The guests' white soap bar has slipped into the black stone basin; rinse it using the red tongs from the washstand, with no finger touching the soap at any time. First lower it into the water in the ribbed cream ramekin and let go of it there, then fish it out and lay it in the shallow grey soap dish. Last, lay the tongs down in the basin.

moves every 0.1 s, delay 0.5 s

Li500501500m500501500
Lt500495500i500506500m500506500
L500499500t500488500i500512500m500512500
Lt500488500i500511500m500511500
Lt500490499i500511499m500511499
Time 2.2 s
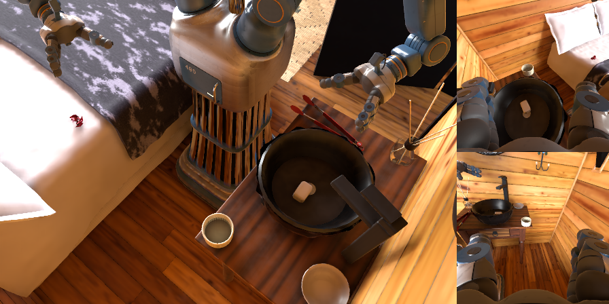C560 R409655411561527426424494435114t500428616i515570617m485570617e407585496 L571661378418538457456506590115t500572616i515429617m485429617e577576423

Lt500490499i500511499m500511499
Lt500489500i500511500m500511500
Lt500488500i500512500m500512500
Lt500488500i500512500m500512500
Lt500489500i500511500m500511500
Lt500495500i500504500m500504500
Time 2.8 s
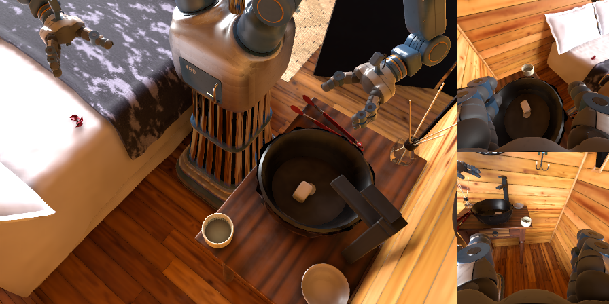C560 R409655411561527426424494435114t500428616i515570617m485570617e406585496 L571660378418538457456506590095t500560616i515442618m485442618e576576423

Li500502500m500502500
Lt500498500i500502500m500502500
Lt500491498i500507499m500507499
Lt500497500i500502500m500502500
Lt500495499i500504499m500504499
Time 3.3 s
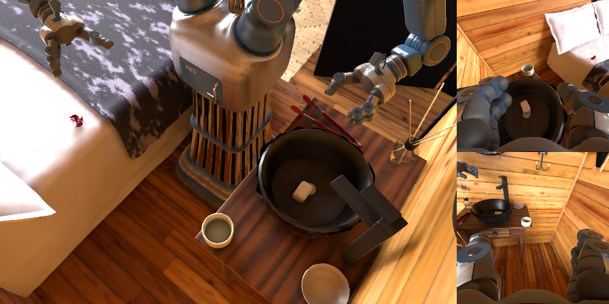C560 R409655411561527426424494435114t500428616i515570617m485570617e406585496 L571660378418538457456506590063t500544616i515458617m485458617e576576423

Lt500502500i500499500m500499500
hold
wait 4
L500498500
Re498498499 L500496500e500496500
Re496497498 L500493501e501493500
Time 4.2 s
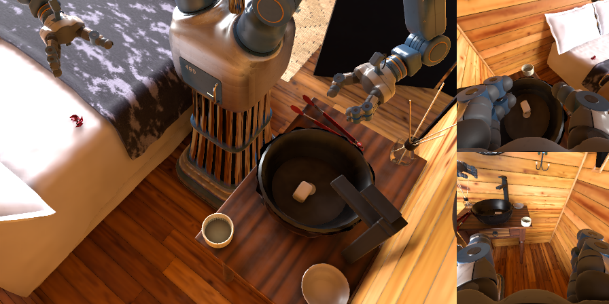C560 R409655411561527426424494435114t500428616i515570617m485570617e406585496 L571660378418538457456506590053t500539615i515463617m485463617e576576423

Re495496497 L500491501e501491500
Re494495497 L500489500e500489500
R500501500e493494496 L500487500e500487499
Re493494495 L500485500e500485500
Re492493495 L500483500e500483500
Re491493495 L501481500e500481500
Re491493495 L500480500e501480500
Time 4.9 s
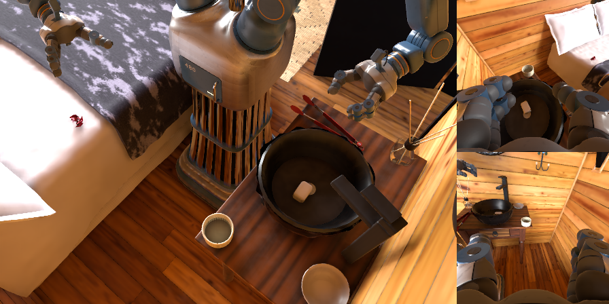C560 R409655411561527426424494435114t500428616i515570617m485570617e405584495 L571658378418538457456506590053t500539615i515463617m485463617e576574423

Re491493495 L500480501e500480500
Re491493495 L500479501e499479500
Re491493495 L500478500e499479500
Re492494495 L500478500e500479500
Re492494495 L500478500e500479500
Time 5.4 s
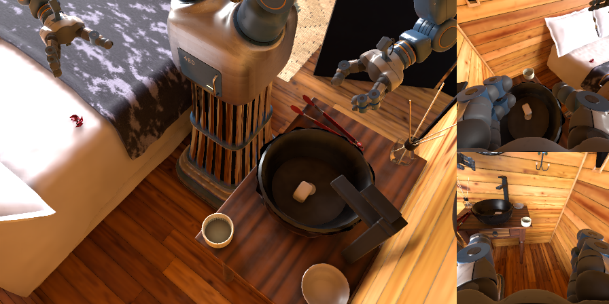C560 R409655411562527426424494435114t500428616i515570617m485570617e401580493 L571649378418538457456506590053t500539615i515463617m485463617e576565423

Re492494495 L501479500e500479500
R500500501e493494495 L501480500e501480500
Re493495496 L500481500e501481500
Re493495496 L500483501e502481499
Re494496496 L500485501e501484499
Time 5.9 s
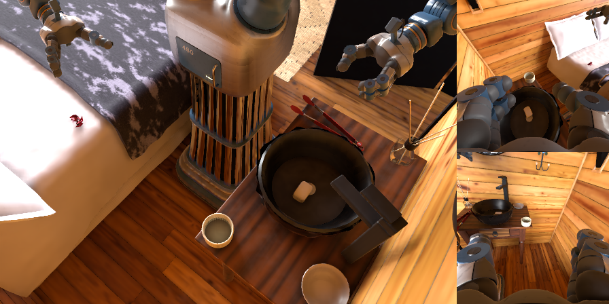C560 R409655411562527426424494435114t500428616i515570617m485570617e396577490 L571637378418538457456506590053t500539615i515463617m485463617e576553423

R500499500e496497497 L500486500e500486500
Re497497498 L500488500e500489500
Re498497498 L500490500e500490500
L500493500e500493500
L501495500e500496500
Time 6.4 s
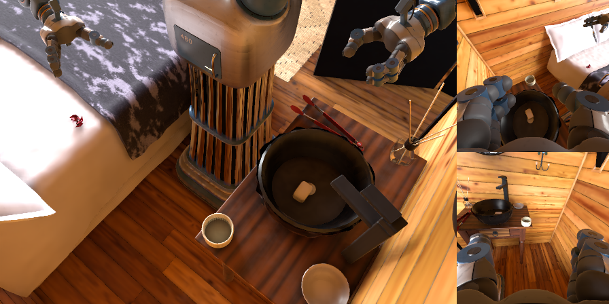C560 R409655411562527426424494435114t500428616i515570617m485570617e392574487 L571626378418538457456506590053t500539615i515463617m485463617e576542423

hold
hold
hold
L500500501
L500505502503499500500
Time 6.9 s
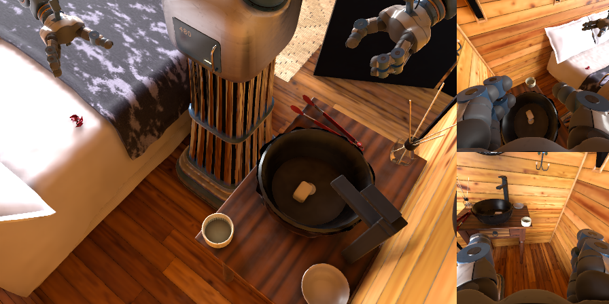C560 R408655411561527426424494435114t500428616i515570617m485570617e390573486 L571620378418538457456506590053t500539615i515463617m485463617e577536423

L502514504508497500500
L503524506514496499500
L504533509519494499500
L505542513523492499500e514512495
L505550519527491497500e517515495
L506556524531489496500e518517494
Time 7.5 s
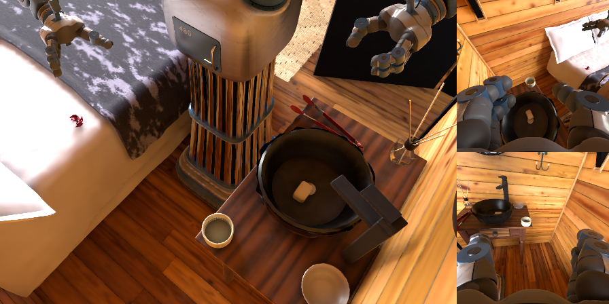C560 R408655411561527426424494435114t500428616i515570617m485570617e390573486 L571621378418539458456504589053t500539615i515463617m485463617e577536423

L507560528533487494500e519520493
L507562533534485492500e519523493
L507562537534483490500e520525493
L507561539533482488500e520528493
L507559541531482486500e519530493
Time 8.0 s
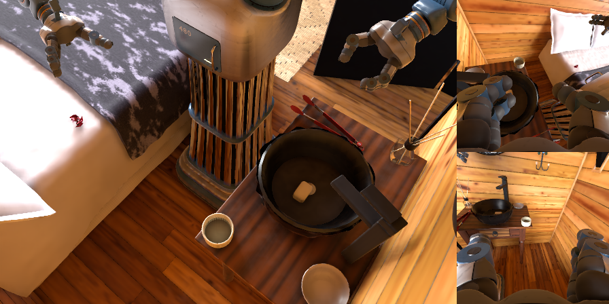C560 R408655411561527426424494435114t500428616i515570617m485570617e390573486 L573641384424555466445473579053t500539615i515463617m485463617e583542420

L506556540528481484500e518532494
L506552537524480483500e518533495
L505547533520480482500e516534496
L504542528516480481500e514534497
L503538523511480482500
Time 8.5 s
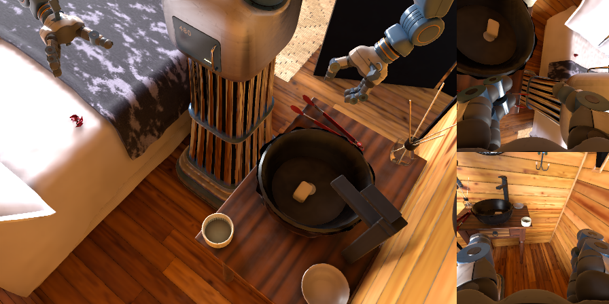C560 R408655411561527426424494435114t500428616i515570617m485570617e390573486 L576675403440580489422446531053t500539615i515463617m485463617e595556416

L501533518506480483500
L499528514503481484500e509531500
L498523509500482486500e506529499
L497519504498483488500e505526500
L496515502497484490500e504525502
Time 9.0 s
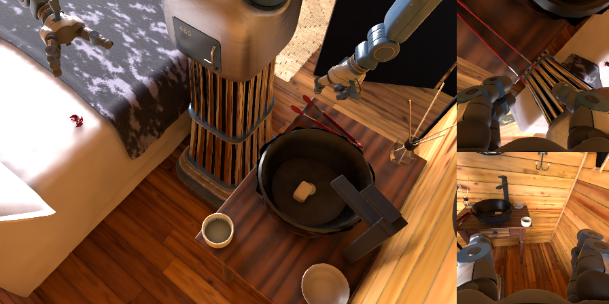C560 R409655411561527426424494435114t500428616i515570617m485570617e390573486 L579703422467594510407470478054t500539615i515463617m485463617e605575415

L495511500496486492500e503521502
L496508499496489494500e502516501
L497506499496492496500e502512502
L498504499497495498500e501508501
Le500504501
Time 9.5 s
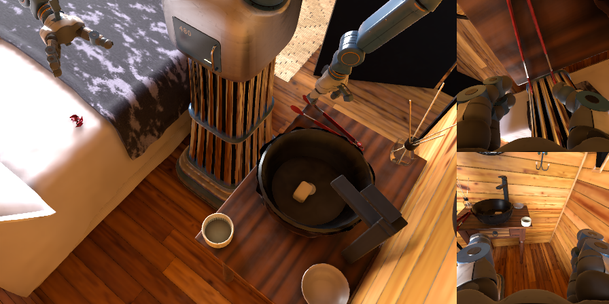C560 R408655411561527426424494435114t500428616i515570617m485570617e390573486 L578718429491599508416496445054t500539615i515463617m485463617e610592415

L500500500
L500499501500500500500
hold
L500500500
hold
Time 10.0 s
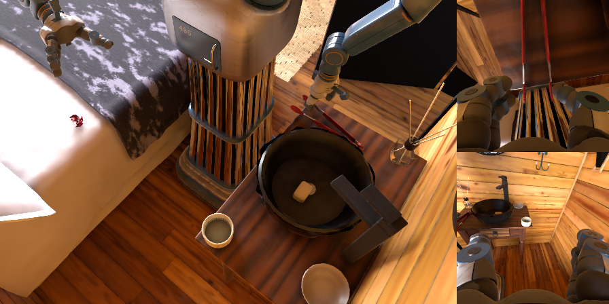C560 R409655411561527426424494435114t500428616i515570617m485570617e390573486 L576722428500600501428500431054t500539615i515463617m485463617e611600416

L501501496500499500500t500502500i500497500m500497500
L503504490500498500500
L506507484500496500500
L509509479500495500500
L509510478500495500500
